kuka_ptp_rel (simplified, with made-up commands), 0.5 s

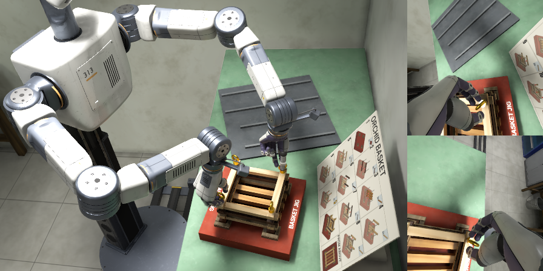R joints 80 22 -96 89 -97 90 -11, 524 -51 185, 4 47 -88, -21 -86 -47, 18, tips 15 30 124, 23 63 125, 6 63 126, -10 40 66, -21 39 60. L joints 91 18 -114 62 -75 79 -11, 635 131 183, 24 -40 -88, 58 -67 47, 18, tips 15 -30 125, 24 -64 126, 6 -63 125, -10 -41 66, -22 -40 59. Torso joints 841. Base. Camera 968 -679 1198, -43 57 -70, 86 49 -12

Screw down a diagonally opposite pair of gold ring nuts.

R: PTP_REL {A1 -0.30, A2 -0.12, A3 -0.18, A4 -0.44, A5 -0.24, A6 -0.33, A7 -0.26}
L: PTP_REL {A1 -0.42, A2 -0.24, A3 -0.05, A4 -0.52, A5 -0.10, A6 -0.22, A7 -0.21}
L: GRIP(18.6)
